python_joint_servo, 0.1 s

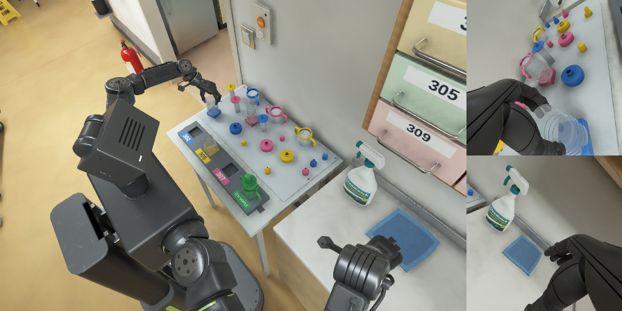R joints -66 76 93 125 87 -81 21, 377 -425 314, 0 0 -100, 100 0 0, 81, tips 13 -10 103, 18 89 104, 3 90 105, -11 90 102, -24 88 86. L joints 72 76 -86 72 126 -58 -70, 500 469 100, 0 0 -100, -63 78 0, 42, tips 13 -8 104, 20 -62 105, 5 -63 105, -8 -34 53, -18 -33 48. Torso joints 768. Base. Camera 101 -452 1009, 26 54 -80, 79 -60 -15
right.servo_j([-1.144, 1.319, 1.619, 2.186, 1.520, -1.406, 0.369])
right.gripper.move(0.081)
right.move_thumb(0.013, -0.010, 0.103)
right.move_index(0.018, 0.089, 0.104)
right.move_middle(0.003, 0.090, 0.105)
right.move_ring(-0.011, 0.090, 0.102)
right.move_little(-0.024, 0.088, 0.086)
left.servo_j([1.253, 1.326, -1.509, 1.253, 2.202, -1.004, -1.227])
left.gripper.move(0.042)
left.move_thumb(0.013, -0.008, 0.104)
left.move_index(0.020, -0.062, 0.105)
left.move_middle(0.005, -0.063, 0.105)
left.move_ring(-0.008, -0.034, 0.053)
left.move_little(-0.018, -0.033, 0.048)
torso.move(0.768)
base.move(0.000, 0.000, 0.000)

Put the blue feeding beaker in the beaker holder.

right.servo_j([-1.143, 1.317, 1.620, 2.188, 1.521, -1.406, 0.369])
left.servo_j([1.250, 1.488, -1.496, 1.481, 2.191, -1.020, -1.227])
left.gripper.move(0.027)
left.move_thumb(0.015, -0.031, 0.100)
left.move_index(0.019, -0.050, 0.102)
left.move_middle(0.005, -0.050, 0.101)
left.move_ring(-0.008, -0.034, 0.051)
left.move_little(-0.017, -0.033, 0.047)
